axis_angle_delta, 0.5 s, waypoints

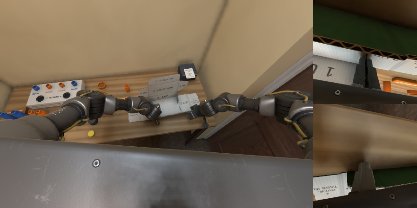R 471 -183 31, 19 31 -93, -59 79 14, 0. L 512 79 27, 56 17 -81, -30 95 0, 2. Base. Head 4 62. Camera 110 4 834, 47 3 -88, 7 -100 0

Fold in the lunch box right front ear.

right position: 3.0 -0.3 -0.5; rotation: -0.31 0.50 -0.81 0.3; gripper: 0.0
left position: 0.2 0.2 -1.2; rotation: -0.29 0.87 -0.41 1.6; gripper: 0.0
base: 0.0 0.0 0.0
head: -1.0 0.0
